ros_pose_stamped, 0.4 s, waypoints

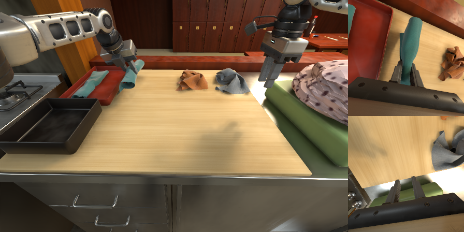R 531 -276 115, 0 0 -100, 100 -3 0, 30. L 699 171 72, 43 -19 -88, -3 -98 20, 20. Base. Head 0 40. Camera 125 0 315, 77 0 -64, 0 -100 0
right_pose: {position: {x: 0.5306, y: -0.2755, z: 0.1148}, orientation: {x: -0.718, y: -0.696, z: 0.001, w: 0.001}}
right_gripper: {position: 0.0299}
left_pose: {position: {x: 0.6991, y: 0.1710, z: 0.0718}, orientation: {x: 0.970, y: 0.009, z: 0.223, w: 0.102}}
left_gripper: {position: 0.0199}
base: {forward: 0.0000, left: 0.0000, turn_left: 0.000}
head: {pan: -0.001, tilt: 0.697}

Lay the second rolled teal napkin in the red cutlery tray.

right_pose: {position: {x: 0.5307, y: -0.2755, z: 0.1146}, orientation: {x: -0.718, y: -0.696, z: 0.001, w: 0.001}}
left_pose: {position: {x: 0.7032, y: 0.2547, z: 0.0584}, orientation: {x: 0.963, y: 0.020, z: 0.221, w: 0.151}}
left_gripper: {position: 0.0151}
base: {forward: -0.0001, left: 0.0000, turn_left: 0.000}
